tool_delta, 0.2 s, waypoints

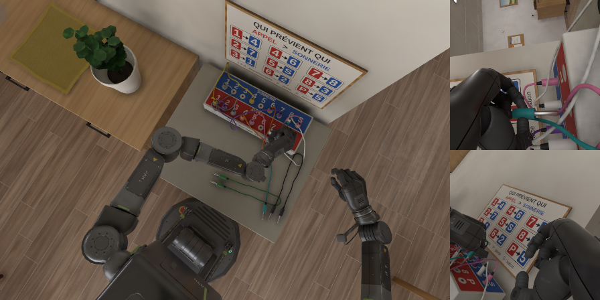R 362 853 54, -35 60 72, -26 -80 54, 10, tips 17 29 106, 18 65 108, 6 43 74, -10 41 66, -21 39 60. L 222 933 230, 11 41 91, -96 29 -1, 0, tips 14 -37 104, 19 -58 108, 6 -45 62, -10 -44 56, -22 -42 51. Base. Camera 1050, 0 99 15, 100 0 0

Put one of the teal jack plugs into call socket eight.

R500500500500500500501t500500500i499500500m500500500r500500500l499500499 L505505495500500500500t507477485i506524481m500500500r500500499l501501500 B499501500
